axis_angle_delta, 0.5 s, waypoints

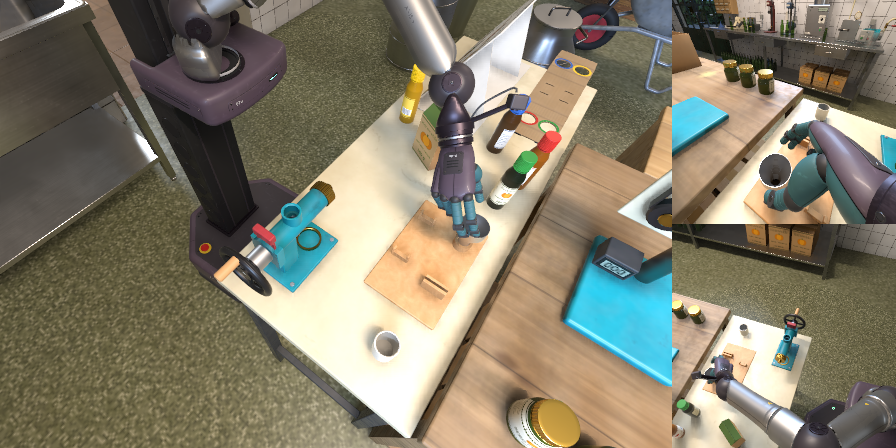R 716 2 118, 54 10 -83, 18 -98 0, 71, tips 15 4 124, 24 90 125, 6 90 125, -10 40 66, -22 39 59. Base. Camera 677 -454 649, -26 46 -85, 83 55 4

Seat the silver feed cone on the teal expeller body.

position: 0.5 0.0 -1.9; rotation: 0.70 -0.70 -0.10 0.8; gripper: 7.1; thumb: 0.0 0.0 0.0; index: 0.0 0.0 0.0; middle: 0.0 0.0 0.0; ring: 0.0 0.0 -0.1; little: 0.1 0.0 -0.1
base: 0.0 0.0 0.0
